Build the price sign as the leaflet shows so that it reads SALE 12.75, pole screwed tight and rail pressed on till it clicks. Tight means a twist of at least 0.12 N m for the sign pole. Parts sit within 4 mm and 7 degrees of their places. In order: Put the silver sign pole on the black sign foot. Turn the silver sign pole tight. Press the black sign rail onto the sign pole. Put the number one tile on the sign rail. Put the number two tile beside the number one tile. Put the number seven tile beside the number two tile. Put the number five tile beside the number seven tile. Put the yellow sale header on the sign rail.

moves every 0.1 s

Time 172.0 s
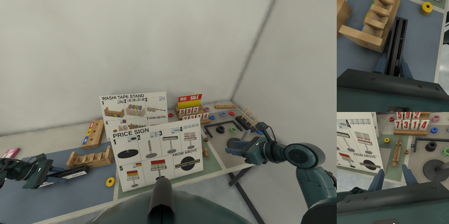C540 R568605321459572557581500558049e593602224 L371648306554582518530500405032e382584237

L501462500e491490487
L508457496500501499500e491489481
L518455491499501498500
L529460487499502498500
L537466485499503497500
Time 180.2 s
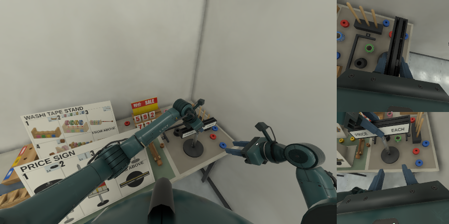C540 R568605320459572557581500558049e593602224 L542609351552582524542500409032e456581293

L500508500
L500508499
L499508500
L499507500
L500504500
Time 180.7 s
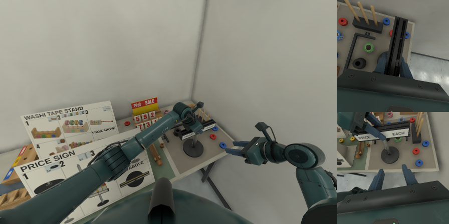C540 R568605321459572557581500558049e593602224 L542613351553581524542500409032e456583292

L500502500
hold
hold
L500503500
L500507500
L499509500
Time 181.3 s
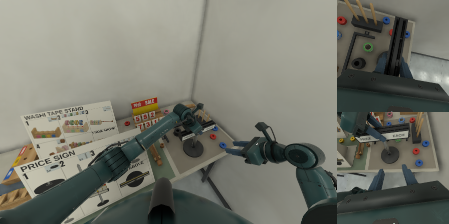C540 R568605321459572557581500558049e593602224 L542615351552582524542500409032e456583292

L499509500
L499512501
L499516501
L499520500
L499522501
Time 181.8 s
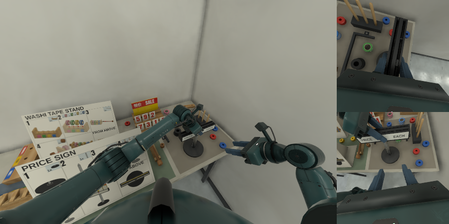C540 R568605321459572557581500558049e593602224 L543616352553581525542500409032e456584292

L499523501
hold
hold
L499518501
L499513501
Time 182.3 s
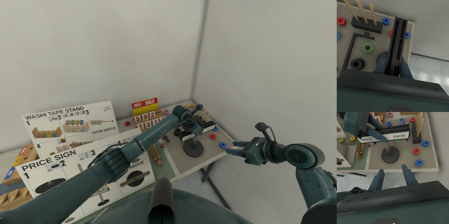C540 R568605321459572557581500558049e593602224 L543616352554580525542500409032e456584292

L499508501
L499503500
L499498500
L499494500
L499493500
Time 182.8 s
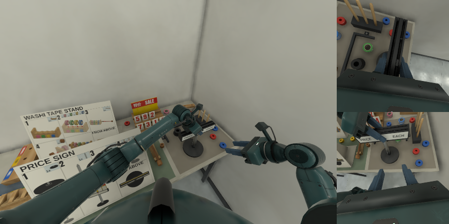C540 R568605320459572557581500558049e593602224 L542615351553581524542500409032e455583291

hold
hold
hold
hold
L500501500
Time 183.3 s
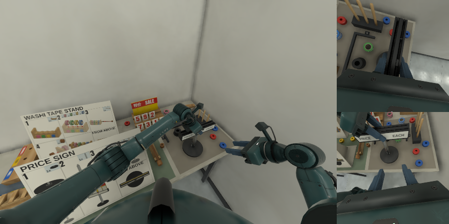C540 R568605320459572557581500558049e593602224 L542614351552582524542500409032e456583292

L500504500500500500518
L500503499
L500502499
hold
R500500502500499500493 L498500500
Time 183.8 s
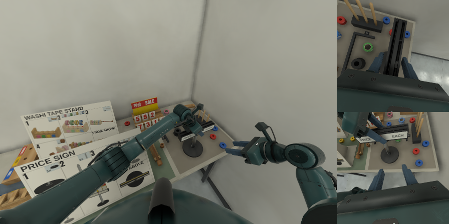C540 R568605321459572557581500558049e593602224 L542615351552582524542500409050e456583292

R501496509499495499500 L493487497
R502492517497490499500 L486473494e488502501
R502489523496486499500 L481466493501499499500
R501488526495484498500 L476467493501498499500
R499488527495483497500 L467469495501497498500
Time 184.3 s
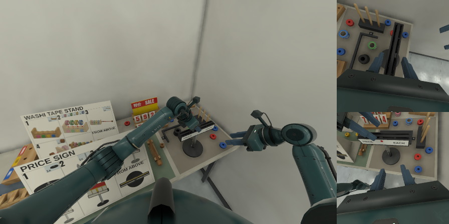C540 R568601330451575544568502573042e602598241 L534602348553581526544501410050e449583293

R497489528495483498500 L459471496502495497500
R494491528495484498500 L455475496503494496500
R493494527496484498500 L453476495504494495500e464509489
R492498522497487498500 L452478495503494495500e464509486
R493500517498490499500 L451480495503493496500e464506485
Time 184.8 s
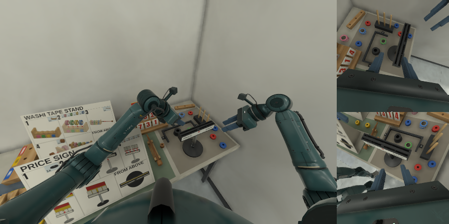C540 R565597344445581521544507589042e604588266 L511588346556575537553502415050e429587288

R495500509 L451481495504493496500e464505484
R498500503500498500500 L451482495504493495500e464504481
L450482495503493495500e464503479
L449482494503494495500e465501477
L449484494504494495500
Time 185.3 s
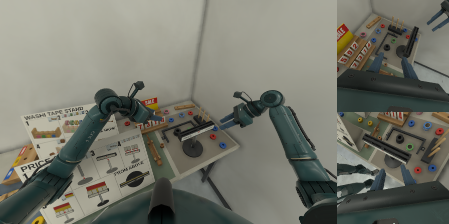C540 R564597346444581517539508592042e603587270 L484578343556567549563503423050e410589278

L449485494504493495500
L449485493504493495500
L449485493504493495500e471498469
L449486493504493495500e474497467
L449487493504493495500e477497466
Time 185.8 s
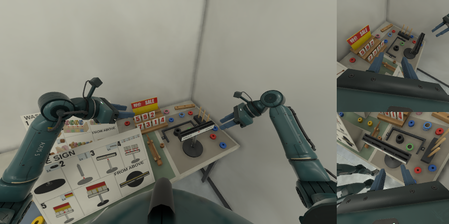C540 R564597346444581518540507592042e603587270 L459570339555558560572502431050e393588261

L449487493504493496500e481497465
L450487493504493496500e485498467
L454488493503494495500e490499471
L460491494503495496500e495501477
L476495497502497498500
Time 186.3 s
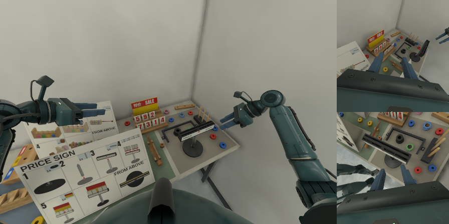C540 R564597346444581518540507592042e603587270 L432563335552548570580500440050e386587245

hold
hold
hold
L500500500 B500500501
B504501509
